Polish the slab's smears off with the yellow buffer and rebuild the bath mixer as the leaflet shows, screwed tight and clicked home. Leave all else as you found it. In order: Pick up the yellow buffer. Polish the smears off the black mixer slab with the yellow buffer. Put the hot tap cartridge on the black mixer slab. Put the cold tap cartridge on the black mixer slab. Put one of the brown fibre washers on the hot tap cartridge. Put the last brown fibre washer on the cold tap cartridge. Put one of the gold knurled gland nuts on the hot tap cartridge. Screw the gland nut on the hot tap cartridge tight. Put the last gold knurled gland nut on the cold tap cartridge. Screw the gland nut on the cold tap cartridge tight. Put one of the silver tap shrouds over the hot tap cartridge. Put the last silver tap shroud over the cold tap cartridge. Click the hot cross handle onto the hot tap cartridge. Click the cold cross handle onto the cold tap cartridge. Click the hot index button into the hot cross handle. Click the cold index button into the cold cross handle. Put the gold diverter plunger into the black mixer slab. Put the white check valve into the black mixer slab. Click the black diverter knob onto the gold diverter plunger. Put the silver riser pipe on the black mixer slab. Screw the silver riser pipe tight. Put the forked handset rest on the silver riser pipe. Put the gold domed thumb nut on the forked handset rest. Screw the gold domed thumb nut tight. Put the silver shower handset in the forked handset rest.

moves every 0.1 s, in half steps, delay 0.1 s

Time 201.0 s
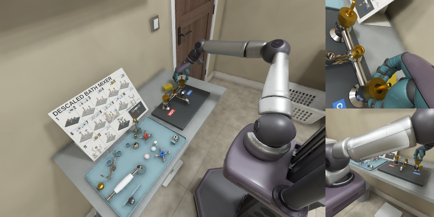C545 R515644454502600500400502500034t515522624i524571625m506571624r490540561l479540555e611581409

R501500496502624501500t503528491r500501497l500501498
R501500496502612501500
R501500496502602501500
R501500496502596501500t505528492r500501498l500501498e339406398
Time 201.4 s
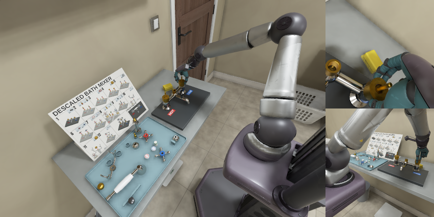C545 R514644454501600499424501565033t513522624i524570625m506571625r490541558l479541553e601553392

R501498496500596500500
R500498497500596500500
R500498497501596498500t506527492r499501499
R500498497501610498500e387506460
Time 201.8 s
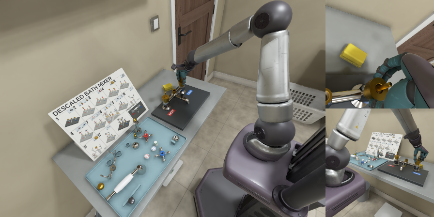C545 R515644454499600499470501596033t513523624i524571625m506571625r490542556l478542551e575540376

R500498497501626498500t505525493i498487497m499488497
R500498497501608498500t501512498i499494499m500495499
R498498496502566497500t499500500i500501500m500501500r501500500
R500498497500528497500t499498500i500502500m501503500
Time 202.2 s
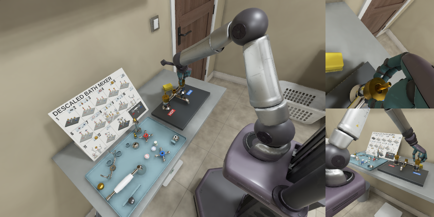C545 R515644454499600500533500594035t514522624i525571625m506571625r490542556l478542551e558542371

Rt500496500i500504500m500504500
Rt501493500i499506500m500506500r500499502l500499501
Ri499506500r499498506l501498505
Rt501497500i499502500m500502500r499499505l500499504
